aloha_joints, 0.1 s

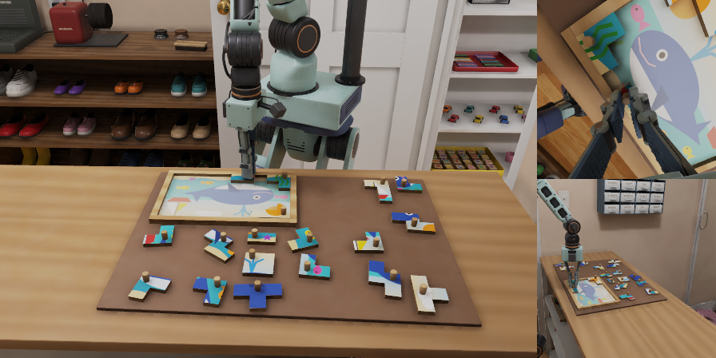R joints 25 20 36 129 -20 36 -72, 389 47 48, 0 0 -100, 99 14 0, 10. Torso joints 308. Base. Camera 1217 507 618, -76 -37 -54, -44 90 0
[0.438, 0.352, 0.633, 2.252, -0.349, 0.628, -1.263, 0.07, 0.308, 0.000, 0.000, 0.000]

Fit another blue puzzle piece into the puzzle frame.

[0.438, 0.351, 0.633, 2.252, -0.349, 0.628, -1.263, 0.18, 0.308, 0.000, 0.000, 0.000]
